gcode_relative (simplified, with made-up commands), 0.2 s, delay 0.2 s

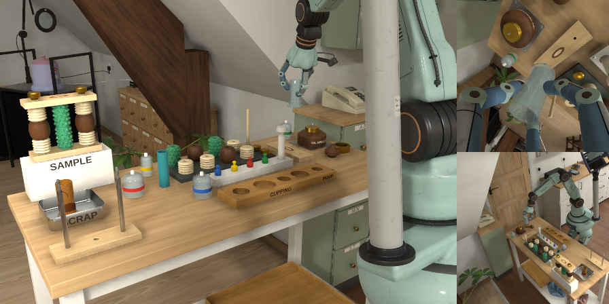R 528 -164 216, 36 -14 -92, -11 98 -19, 34, tips 0 -25 145, 21 12 146, -22 13 146. Base. Camera -491 788 482, 78 -53 -33, -56 -83 -1

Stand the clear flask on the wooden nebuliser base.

G91 G1 X10.4 Y-37.0 Z-13.4 A0.2 B0.2 C-3.8 S18.9
M100 (index) -0.7 -1.0 -0.7
